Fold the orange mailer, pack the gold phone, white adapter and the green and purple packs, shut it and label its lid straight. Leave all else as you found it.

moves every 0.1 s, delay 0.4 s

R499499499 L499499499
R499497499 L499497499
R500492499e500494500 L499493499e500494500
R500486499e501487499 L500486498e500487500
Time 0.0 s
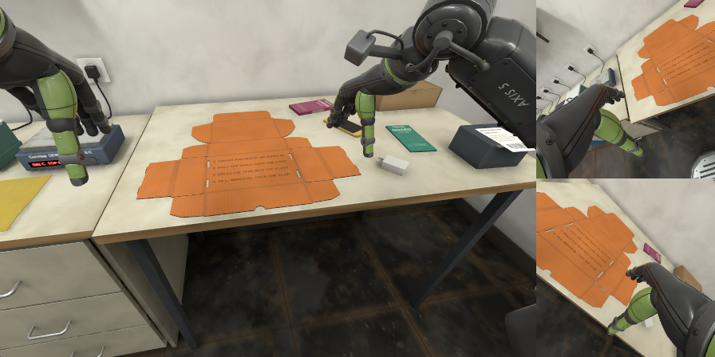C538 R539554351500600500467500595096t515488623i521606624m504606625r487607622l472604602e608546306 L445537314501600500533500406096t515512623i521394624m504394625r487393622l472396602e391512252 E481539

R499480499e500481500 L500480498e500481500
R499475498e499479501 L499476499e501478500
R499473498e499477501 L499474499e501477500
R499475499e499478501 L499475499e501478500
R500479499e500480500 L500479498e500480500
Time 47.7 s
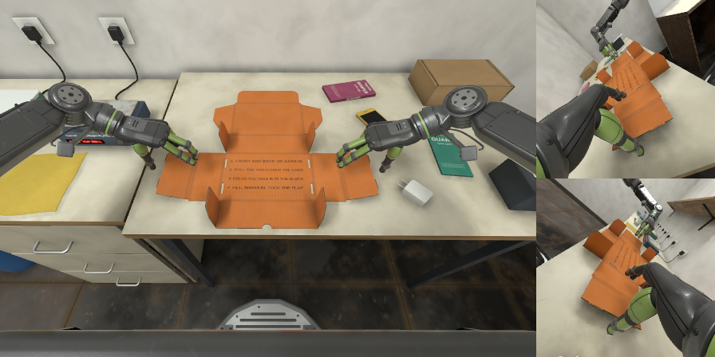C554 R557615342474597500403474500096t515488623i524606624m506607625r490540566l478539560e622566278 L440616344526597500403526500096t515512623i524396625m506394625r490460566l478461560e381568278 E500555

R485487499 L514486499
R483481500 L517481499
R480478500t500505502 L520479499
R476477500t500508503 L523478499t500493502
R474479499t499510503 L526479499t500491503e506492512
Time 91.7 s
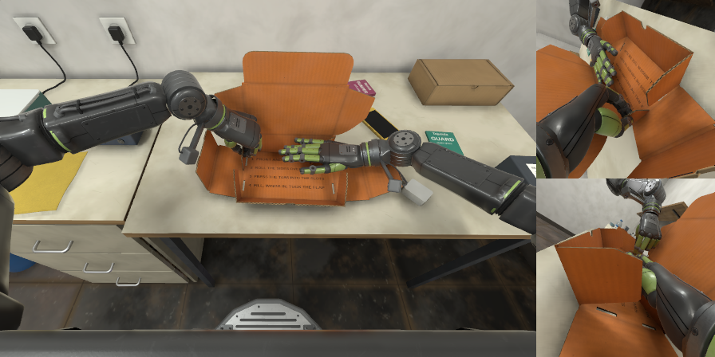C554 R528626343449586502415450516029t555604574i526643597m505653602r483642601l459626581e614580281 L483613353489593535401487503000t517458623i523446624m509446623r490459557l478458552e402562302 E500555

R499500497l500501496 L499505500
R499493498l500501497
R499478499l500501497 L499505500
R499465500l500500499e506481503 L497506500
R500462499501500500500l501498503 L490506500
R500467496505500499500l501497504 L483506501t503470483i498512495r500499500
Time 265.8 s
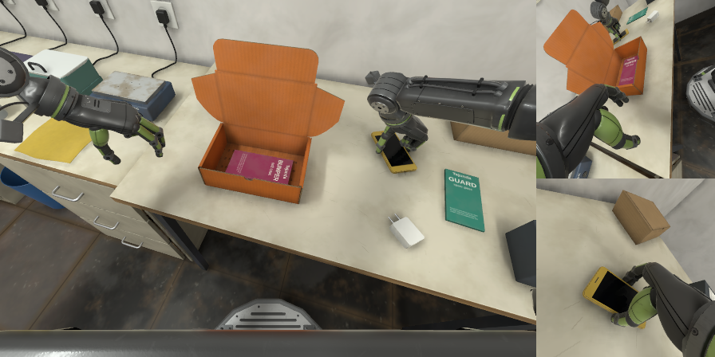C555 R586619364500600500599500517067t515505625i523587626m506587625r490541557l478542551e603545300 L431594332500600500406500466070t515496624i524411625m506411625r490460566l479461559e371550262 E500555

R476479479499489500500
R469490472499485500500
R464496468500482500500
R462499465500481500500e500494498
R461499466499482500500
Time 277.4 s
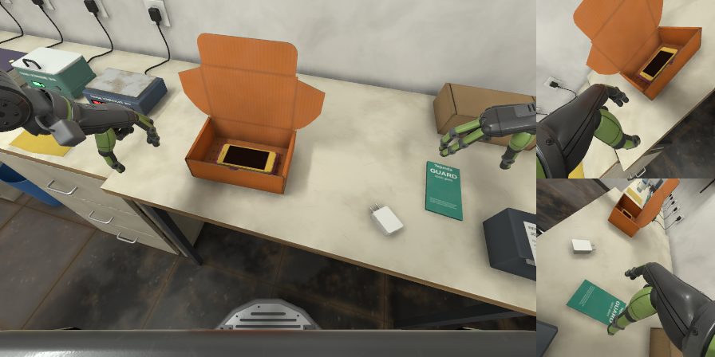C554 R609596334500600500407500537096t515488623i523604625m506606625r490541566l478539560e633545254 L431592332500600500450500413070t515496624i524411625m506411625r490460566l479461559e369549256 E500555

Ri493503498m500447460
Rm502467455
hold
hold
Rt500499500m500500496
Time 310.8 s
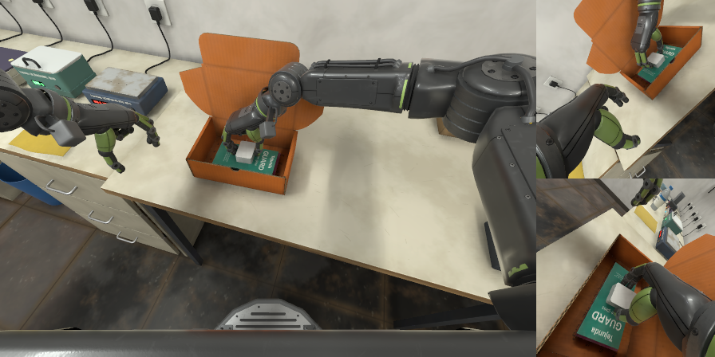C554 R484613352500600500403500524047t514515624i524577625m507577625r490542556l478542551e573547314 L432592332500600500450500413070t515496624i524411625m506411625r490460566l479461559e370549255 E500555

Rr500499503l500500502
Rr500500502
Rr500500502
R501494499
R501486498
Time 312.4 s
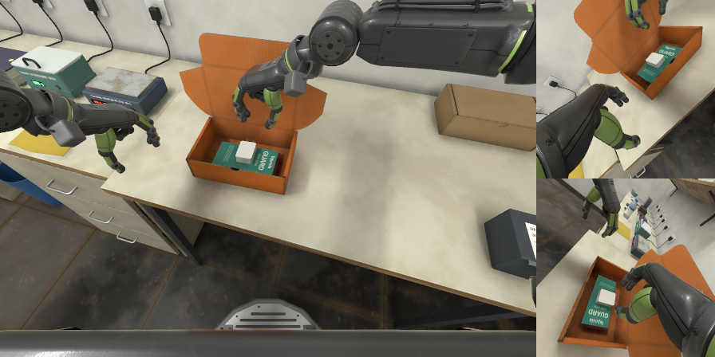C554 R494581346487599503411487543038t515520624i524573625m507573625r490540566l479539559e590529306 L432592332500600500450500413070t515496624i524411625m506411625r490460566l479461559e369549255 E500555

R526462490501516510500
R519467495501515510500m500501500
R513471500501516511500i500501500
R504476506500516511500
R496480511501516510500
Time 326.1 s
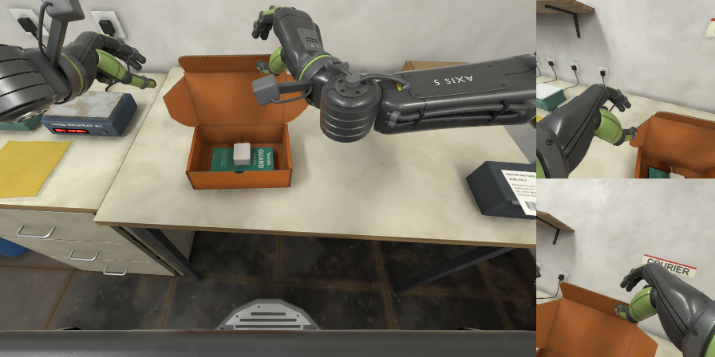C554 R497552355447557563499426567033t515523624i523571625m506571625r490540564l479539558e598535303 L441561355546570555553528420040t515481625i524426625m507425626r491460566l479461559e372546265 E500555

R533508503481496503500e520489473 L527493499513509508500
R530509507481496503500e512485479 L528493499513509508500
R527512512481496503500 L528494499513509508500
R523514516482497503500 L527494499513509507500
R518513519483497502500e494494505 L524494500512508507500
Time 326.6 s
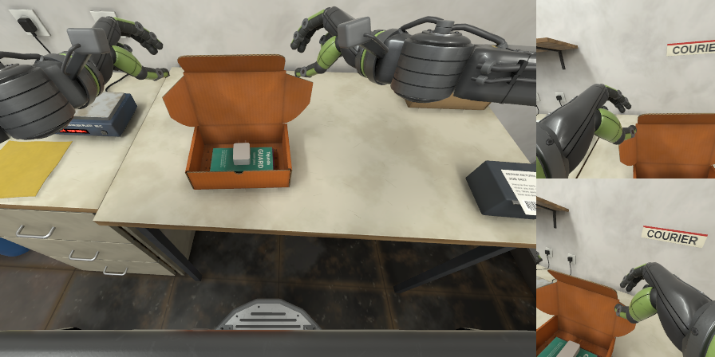C554 R517556356440572533495455589033t515523624i524571625m506571625r490540566l478539560e617529285 L453555356545562564531556423034t515477624i524429625m507428625r491459566l478461560e373548268 E500555

R514514522484497502500e493510514 L523493500512507507500e507501514
R512518526483496503500e491523522 L524493499512508507500
R511519525484496503500 L524494499511508507500
R506511514490497502500 L515497499507505504500
R501502503
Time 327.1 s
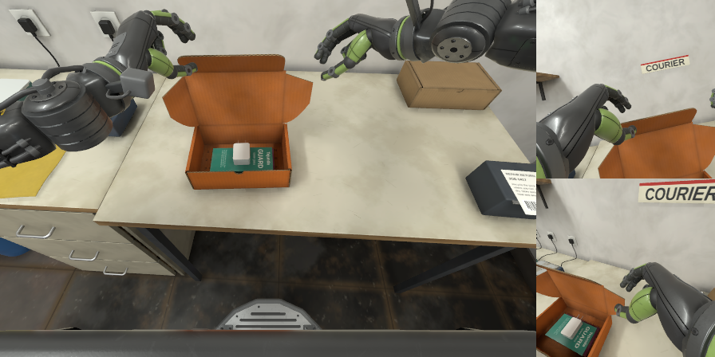C554 R527563364436576508492482598033t515523624i524571625m506571625r490540566l478539560e616524282 L465552356547555569512574433034t515477624i524429625m507428625r491459566l478461560e376550275 E500555

L500497497
L499497497
hold
R500500500
R499501501 L499500501
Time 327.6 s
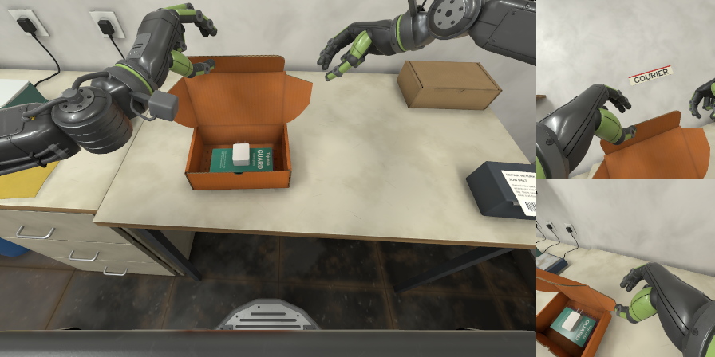C554 R531569372433574492488500599033t515523624i524571625m506571625r490540566l478539560e613532290 L473551356549550572501582443034t515477624i524429625m507428625r491459566l478461560e379551279 E500555

L499500501
hold
hold
hold
hold
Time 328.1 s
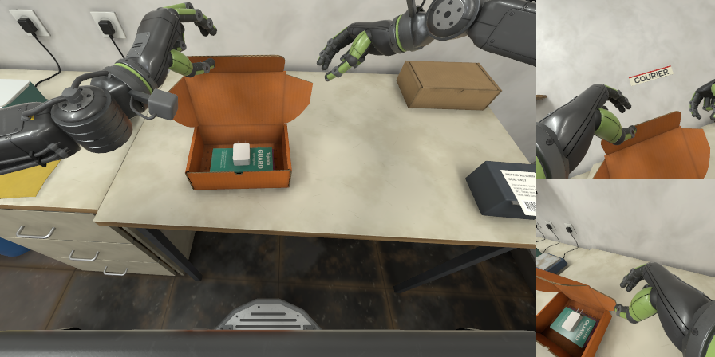C554 R530569372433574492488500599033t515523624i524571625m506571625r490540566l478539560e612533290 L473551357549550572501582443034t515477624i524429625m507428625r491459566l478461560e379551279 E500555

R494506499500499500500t500503500m500499500 L500507505500499500500t500497500i500502500m500502500
R488512499t501513497i499495499m500494498r500501498l500500498 L500516511500498500500t501487497i499507498m499507498r500500498l501500498
R484516499500499500500t500504499i500499500m500498499r500501500l501500500 L500520514500498500500t500496499i499503499m500502499r499500500l500500499
R485515499500498500500t501514497i499493499m500493498r500501498l501500498 L499518512500498500500t501487497i499507499m500506498r500500498l500500498
R485515498t499498501i500501501m500500501r500500501l500500501 L500511506t499502502i500501501m500503501r500500501l500500501
R486513498500499500500t500508498i499496499m500496499r500500499l500500499 L500503501m500502501
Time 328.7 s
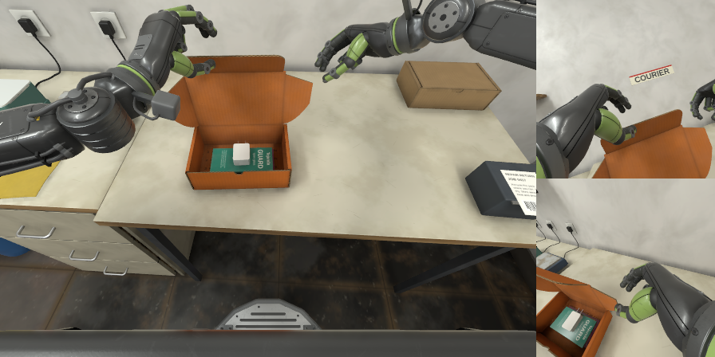C554 R528572372433574491487500599028t516526624i524570625m506570625r490540565l478539559e611533292 L473554360548550572502582443028t515474624i524431625m506430625r491459566l479461560e380553281 E500555

R491508498t499492502i501501501m500502502r500500502l500500501 Lt499503502i501502501m500502501
Rm500502501r500500501 Lt500498501i501503501m500504501
Lt500496500i500504500
R501499499t500502501i500495500m500495500 Lt500495500i500506500m500505500
Rm500495500 Lt500495500i500506500m500506500
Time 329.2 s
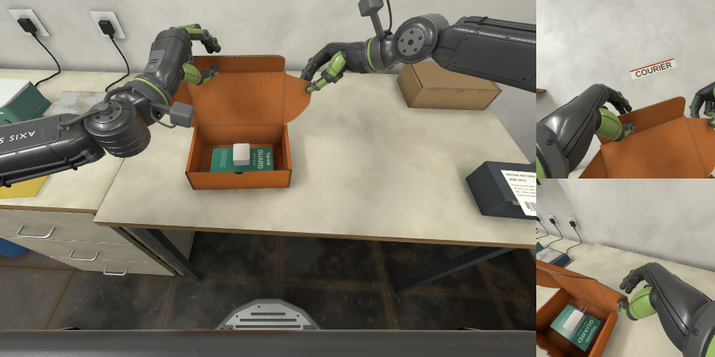C554 R521579372433574489485501599016t516534622i523566624m506565624r490540565l479539559e608535295 L473560363547550573502582443020t515470624i523435625m506435625r490459566l479461559e382557282 E500555

Rt500505500i500494500m500495500 Lt500496500i500506500m500506500
Rt500505500i500495500m500495500 Lt500495500i500506500m500505500
Rt500504500i500495500m500495500 Lt500495500i500506500m500506500
Rt500504500i500494500m500495500 Lt500497499i499503499m500502499
Rt500505500i500495500m500495500 Lt502483493i497509496m499507496r500500498l500500498
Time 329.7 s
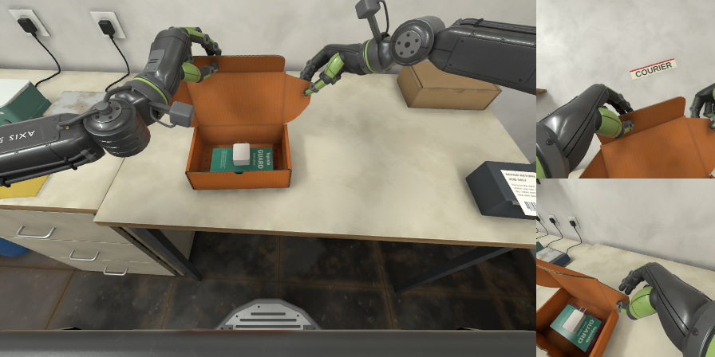C554 R521580372433574490485500599017t515531624i524563625m506563625r490540566l479539559e608536296 L472560363546550573502582443007t515465625i524442626m506442626r490459566l479461560e382556282 E500555

Rt500505500i500494500m500495500 Lt504470485i496515492m499512492r500500497
Rt500505500i500495500m500495500 Lt505464480i496518491m499515491l501500497
Rt500506498i499496499m500498499 Lt504467481r500500497l501499497
Rt502520491i497490495m499492495r500500498l500500498 Lt504466482i496519491m498515491r500500497
Rt504532483i495484491m499487491r500500497l501500497 Lt504467482i496519491l500500498
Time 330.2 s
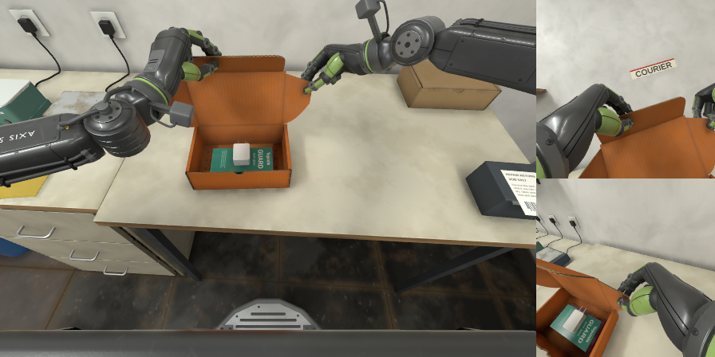C554 R521580372433574490485500599003t515537625i524555626m506556625r490540566l479539559e608536296 L473560363547550573502582443000t515461624i523446626m506448624r490459565l479461559e382556282 E500555

R500499498501501499500t504534481i495482491m499485491 Lr500500497l500500498
R501499498501507499500i497481491m499485491r500500497l501501497e497483498
R502498497500514500500r500500497 Lr500499497l500499498
R501498495500517500500t504533482i496482491l500500498e493471496
R501498495500517500500r500500497l500500498e497485497
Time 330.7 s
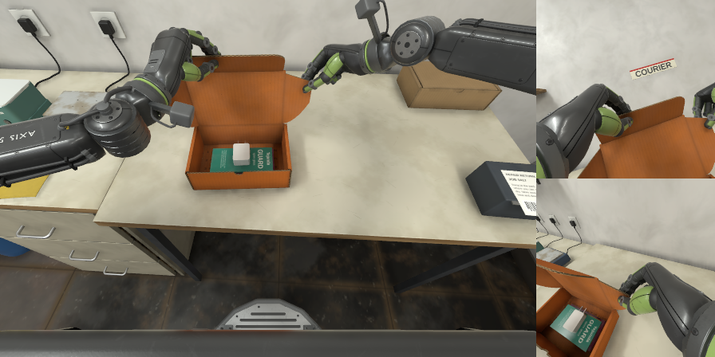C554 R521580372434574490486500599000t515541623i521553625m506552624r490540563l479539557e608535295 L473560363547550573502582443000t515460623i524446625m505449624r490460560l479460555e382556282 E500555

R501499495500517500500e501502500 Lr499499498l500499498
R501499495500518500500r500501497l500501498e501507502
R500499495500519500500
R499499494501520500500
R499498493501520500500i497484492m499482489r499501499l500501499
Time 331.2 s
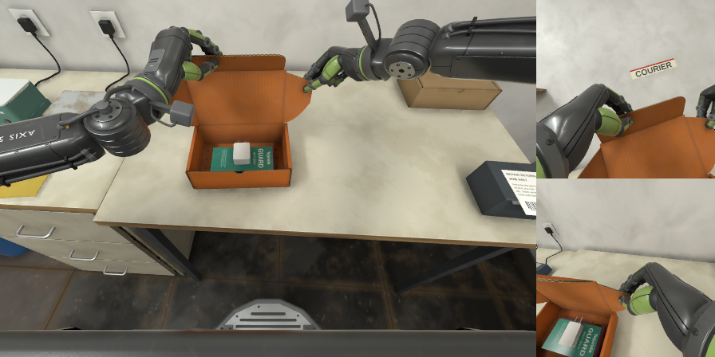C554 R521579370433574506509500600000t515541623i523552625m505553625r490540559l479540554e606524294 L473560363547550573503582443000t516460624i525447625m505449624r491459558l479459553e382556282 E500555

R498498492500520501500
R497498491500519501500
R495498489500518500500t507532483m498480488r500501499l500501499e481494512
R493498487500516500500t504520491i501489495m499487493e479492512
R490498484500512500500t501503499i501498499m500497499r500499500l500499500
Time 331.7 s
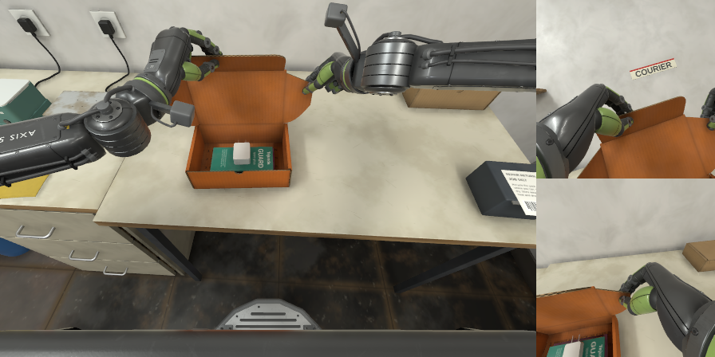C554 R521579368440574529543500590000t513541623i521551625m506555625r490542557l478541552e605528295 L473560363547550573503582443000t516460624i525447625m505449624r490458556l478458551e382556282 E500555

R488498484500507500500t500498500i499502500m500501500r500499501l500499501
R488498487t500495501i498503500m499503500
R489499490500500500500t501498500i499499499m499500499
R490500491t501497500i499501499m499502499
R491499491t501491500i500509500m500508499r500500502l501500502
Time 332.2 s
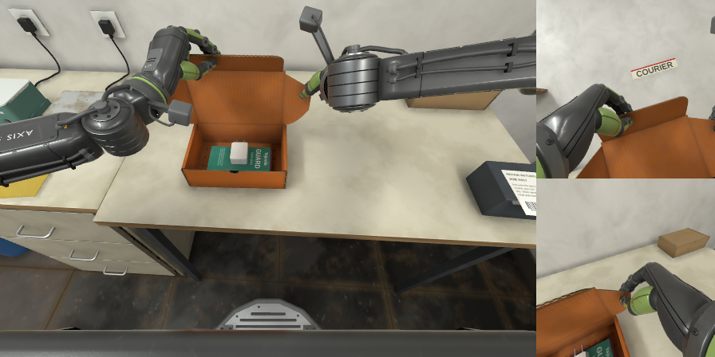C554 R518579363450574544566500575000t512542623i522553625m508557626r490542556l478541551e597525301 L472559363546550573503582443000t515460623i525447625m505449624r490458556l478458551e382556282 E500555

R491499491t501490501i502511500m500509499
R490499491t501489501i503512500m500510499r500499506l501497503
R488498491t501491501i503512499m499509499l501498504
R487498492i504509499l500499502
R487499493t501497500i504505499r500500503l500500502
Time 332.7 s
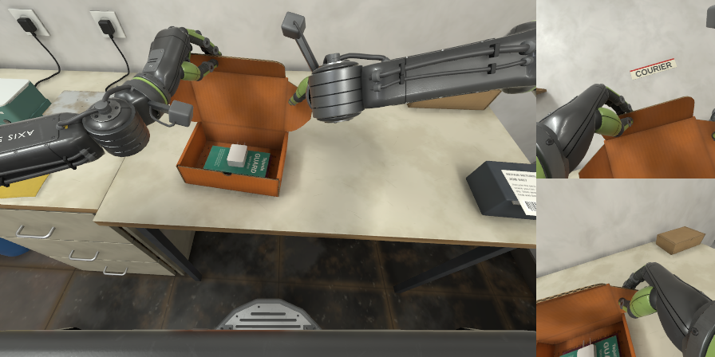C554 R513579358451574545567500574013t513534623i519561625m507564625r490541558l478541553e592525303 L472560363547550573503582442000t515460623i525448625m505448625r490458556l478458551e382556282 E500555

R490500494t501498500i503501500l500500502
R493499495i500496501m500496500r500500502 Lm499517489r500499500
R499499498i498495501m500494500l501500502 Lt502479491i496511495m500511494
R510499502m501493500r500500501 Lt500496499i499502499m500502499r500500499
R518500505m501493499 Lt500502500i500498500m499499500r500501500
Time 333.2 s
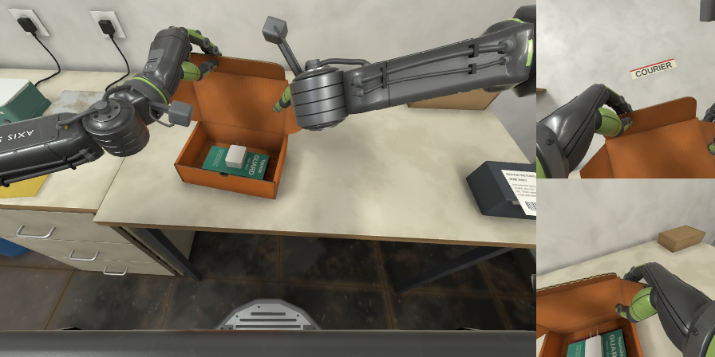C554 R507579355451574545567500574038t515524624i526576624m506578625r490540565l478539557e586524306 L472560363547550573503582442000t515460623i524448625m505447625r490458556l478458551e382556282 E500555

R521500509m501494499 Lt500504500i501496500m499497500
R523494509500499500500t500497500i500503500m500501500 Lt500507500i501491500m499492499r500501502l500501501
R528482502500496500500m500503501 Lt501516500i501485500m500484499r500501504
R529475495500493500500t500492500i500507500m500509501 L500494495t500510500i500491500m500490499r500501503l501502505
R524477495500490499500e533493473 L499481485499501501500t500510500i499490500m501490500r500501506l501501504
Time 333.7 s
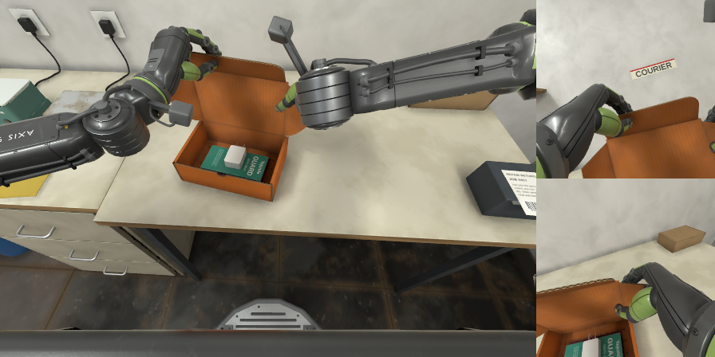C554 R510579356450574545567500574034t515523624i524571625m506572625r490540566l479539559e589525305 L473559363547550573503582443001t514462624i524446625m506445626r490458556l478459551e382556282 E500555

R516486499499487498500i500504500e525497478 L495474481496502502500t500504500i499495500
R508495503498484498500e518501484 L488481485493505504500l500500502
R502501506498483497500 L482493492490507505500m500499500r500500502
R500503507499482497500 L477500498487509506500r500500502l500500502
R500503507499483497500 L477503500487510506500r500500502
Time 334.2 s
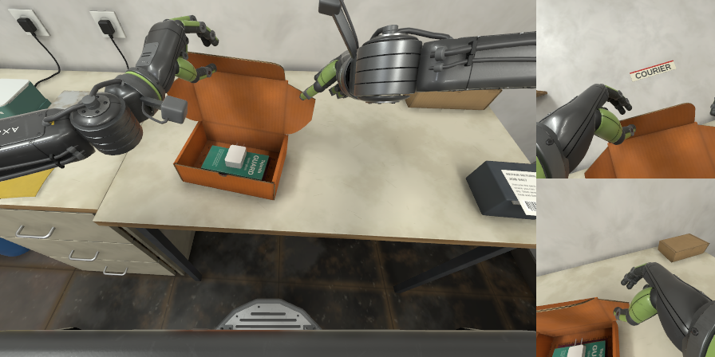C554 R523571357446575539558499582048t515515624i524578625m507579625r490540566l479539559e604524295 L472555359547551572501581442030t515476624i524431625m506431625r490460562l479461555e380554281 E500555

R500502506499484498500 L479503499488509505500l500500502e492477479
R500502505499485498500 L481503498489508505500e496475484
R501502504499487498500 L483502498489508505500
R500502503499488498500 L484502499491507504500l501500501
R500502503499488498500 L485501500492506504500
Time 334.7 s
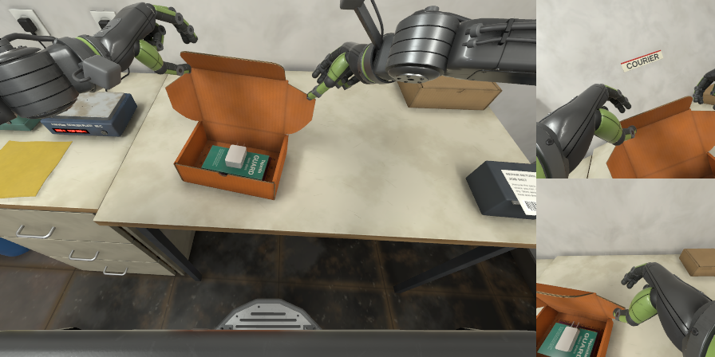C554 R523572360441579517527499596049t515514624i524579625m507579625r490540566l479539559e612526289 L461554356551570551484566426034t515478624i524429625m506428625r490460565l478461558e373541267 E500555

R500502504499487498500 L484502500490506505500
R499502505499485497500 L482503499488508505500
R499502506500483497500 L481505499487510505500
R499503506499482497500e493509510 L481507501486511506500
R499503506499481497500e491511512 L484509504486512506500t500508500i500492500m500492500
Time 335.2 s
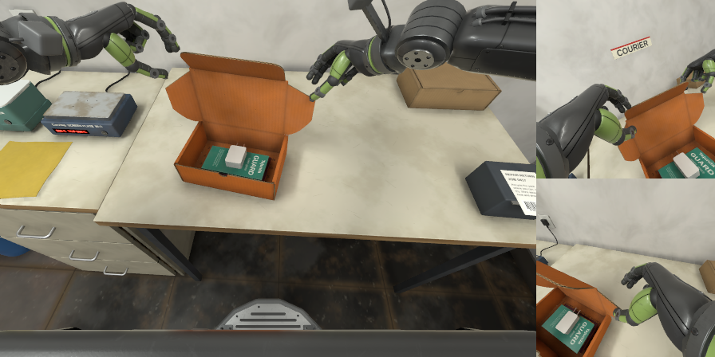C554 R523573362442581503506500600049t515514624i524579625m507579625r490540566l479539559e612526289 L453555356551579534471553420034t515478624i524429625m506428625r490460566l479461559e373533263 E500555

R498503506499481497500 L488512507487511506500
R498504506499481497500 L492515511487510506500
R499504506499481497500 L496519514486510506500
R499505505499481497500 L500523517486510506500
R498506505499481497500t496501500 L502526520486510506500
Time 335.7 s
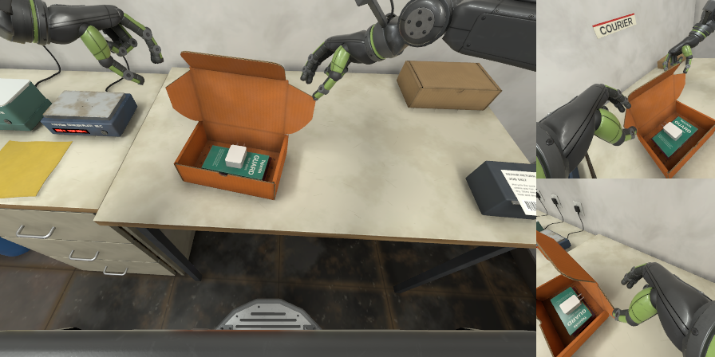C554 R522575366449584482472503596050t516514624i524579625m507579625r490540566l479539559e608531295 L442561356545589501450526417045t515483624i524423625m506423625r490460566l479461559e376532270 E500555

R499506505499481497500 L504527521487510506500
R499507505499481497500t494501500 L504527522487510506500
R498507505500481497500 L504526516489509506500
R498506506500481497500 L503522507493505504500m500488505
R498503506500485497500t501500500 Lm499485506
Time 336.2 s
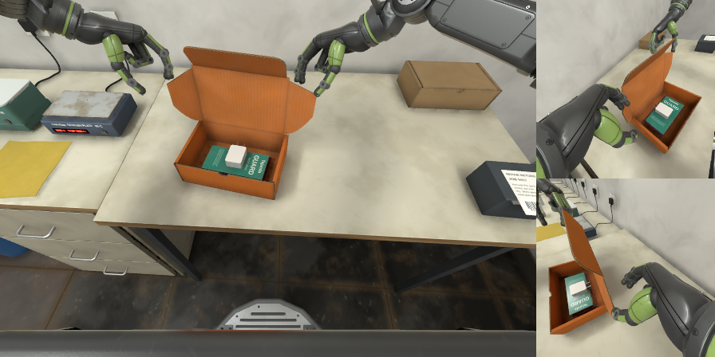C554 R522576369461586467444506583050t518514624i524579625m507579625r490540566l479539559e600537302 L440572364535590473435502424050t515486624i524421625m506421625r490460566l479461559e386532286 E500555

R498501503500492498500 L498513499i498497501m499483507
Lm499481507
R501499499500500500500 Lm500479507
L500507498498499503500i496499500m501488503
Lm501494501
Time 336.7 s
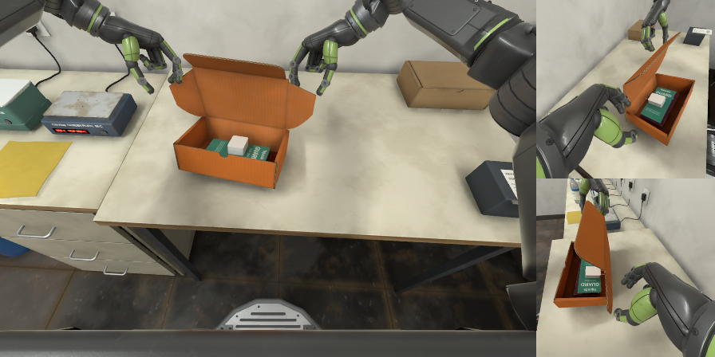C554 R521579372477587456422511561049t514515624i524579625m507579625r490540566l479539559e584541311 L441576370528587460428492432045t515486624i526422625m506430621r490460566l479461559e401535301 E500555

L499508497i495500499m502499500
Lm502501500
Lm502504500
Rt501500500 Li495501500m502506499
Lm503507499
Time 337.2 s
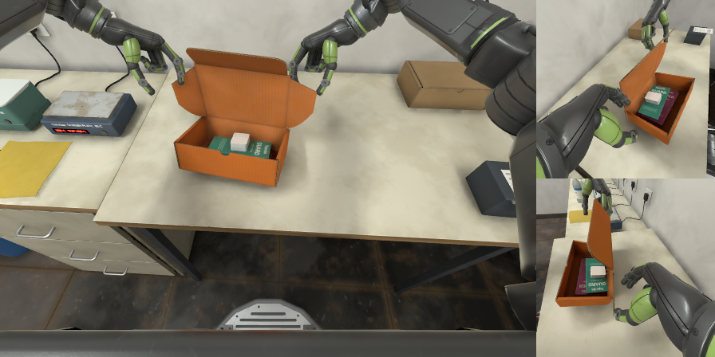C554 R521579371477587456422511561049t514515624i524579625m507579625r490540566l479539559e584541311 L441577370528587460428492431056t515486624i526419626m505411628r490460566l479461559e401536301 E500555

Lm503509498
L498508496i494499500m503509498
L497507493i494498501m503510498
L497506490m503510498
L496506489m503511498
L496506490i494497500m504511498
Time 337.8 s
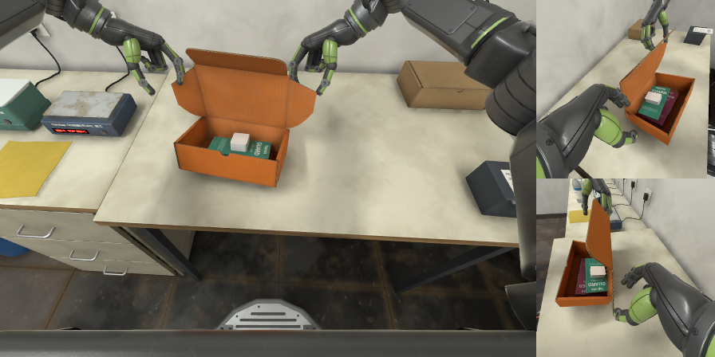C554 R521579371477587456422511561049t515515624i524579625m507579625r490540566l479539559e584541311 L442577370528587460428492431053t515486624i525422625m505414626r490460566l479461559e400535300 E500555

L496505491m504511498
L497505492i494495499m504512498
L497505492
L496505491i493494499m504511498
L496504491i493493500m504511499
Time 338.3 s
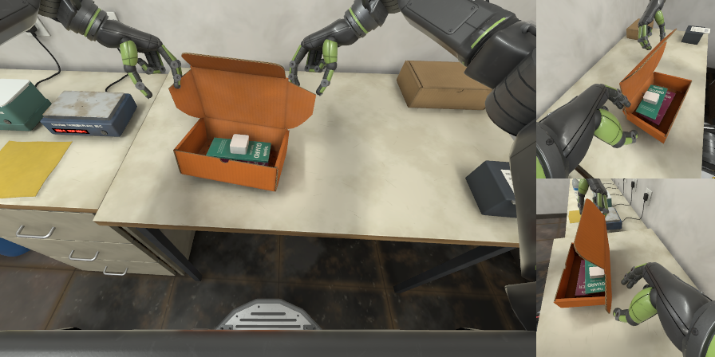C554 R521579371477587456422511561049t515515624i524579625m507579625r490540566l479539559e584541311 L441577366528587460428492432051t515486624i524423626m505417625r490460566l479461559e397535298 E500555

L497502493i493492500
L499498496i493492500m504511499
R502491499e499493499 L499495498m504512498
R504478498e498487499 L500492499m504512498
R506471496500502501500t500504500i500498500m500498500e502486498 L498485499
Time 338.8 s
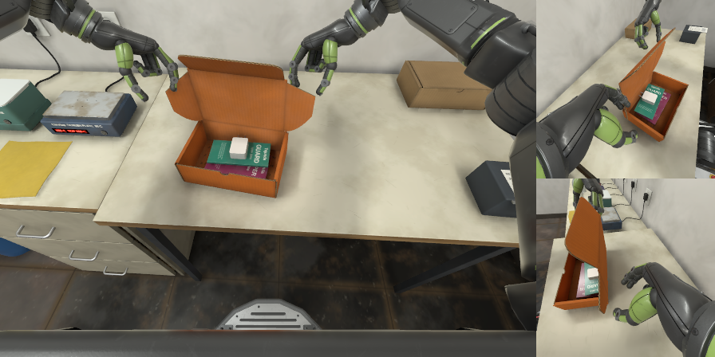C554 R521579371477587456422511561049t515515624i524579625m507579625r490540566l479539559e584541311 L440576363527588460427491432050t515486624i524423625m505419625r490460566l479461559e393534294 E500555

R507475493500505501500t501513499i499494500m499494499r500500498l500501499 L496475499500499500500m503503500
R507483492500510502500t500505500i500497500m499497500r500500499l500501500 L495471499503498498500i497499499m503500500
R508493491500515504500t501514497i499492499m500492498r500500498l500500498 L496475499507495496500i498501499m503496501
R508498490501517505500t500495500i500501500m500500501r500500501l500500501 L498481499511494494500i498502499m503494501
R507500489501518505500i500501500m500501500 L499485499513493492500i499503499m503492502e481501480
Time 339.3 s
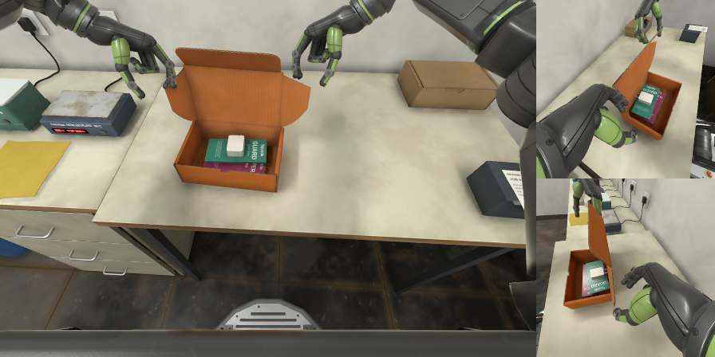C555 R522572371477587456422511562048t515515624i524579625m507579625r490540566l479539559e585537309 L440573362526587458428489432048t515486624i521417626m507429624r490460566l479461559e394532293 E500555

R507500489500518505500m500503501 L501488498514492491500i502504500m499492501
R507500490500519505500 L503490497514492491500i502505500m498493501
R507500490500519505500e523493479 L507491496514492491500t500495501i502505501m498500501
R507500489500519505500 L512492495514492491500i501505501
R507500489501519504500 L516492493514492492500t500496500i501504500
